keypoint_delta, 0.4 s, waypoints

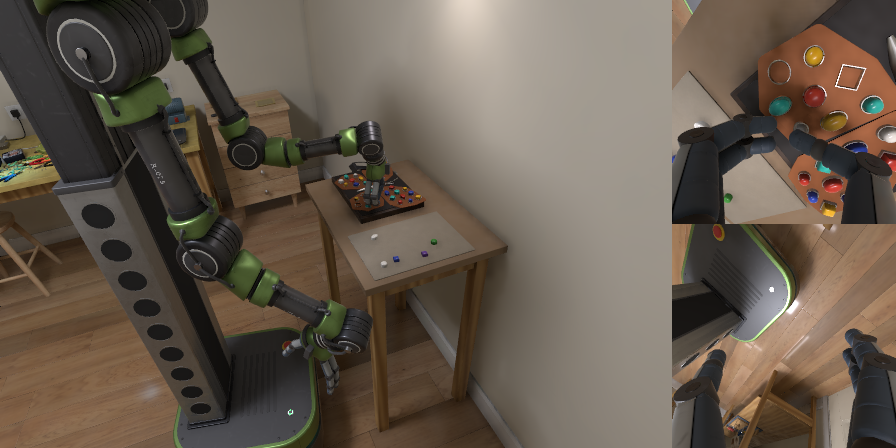R -149 874 607, -30 95 5, 80 28 -53, 126, tips 0 -75 146, 12 74 147, -12 74 147. L 63 686 1064, -6 99 -16, 38 17 91, 11, tips 0 14 127, 12 -15 131, -12 -15 131. Base. Camera 1505, -5 58 81, 100 9 0

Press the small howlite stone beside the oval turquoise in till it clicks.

R500500500 L501516503500501503497500495t500505505i500500500m500500500 B500500500
